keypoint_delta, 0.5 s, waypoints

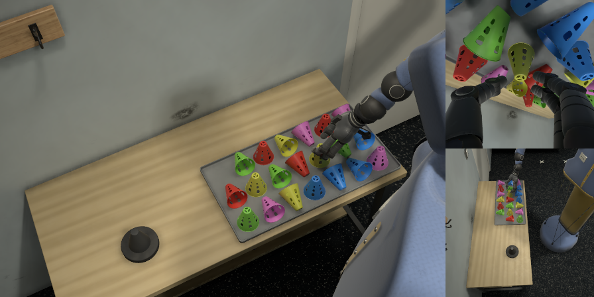R 223 1471 1093, -49 85 17, -34 -1 -94, 49, tips 0 -37 177, 15 35 178, -15 35 178. Base. Camera 1570, -6 80 59, 100 8 0

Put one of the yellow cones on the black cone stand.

R502536499499499500499499500t500499500i500501500m500501500 B500500500
